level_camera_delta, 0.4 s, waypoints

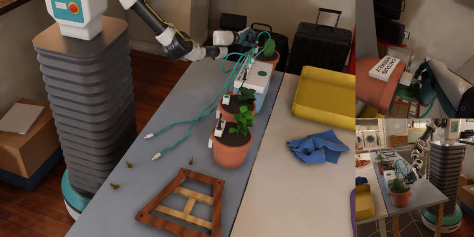R 416 878 1657, 92 34 -17, 21 -9 97, 0, tips 10 37 104, 20 59 108, 7 45 62, -11 43 56, -22 42 51. Base. Camera 1844, 1 63 77, 100 -2 0

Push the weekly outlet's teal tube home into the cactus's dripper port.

R502501500500500500513t506490502i498507499m500499506r500499504l500498505 B500500500
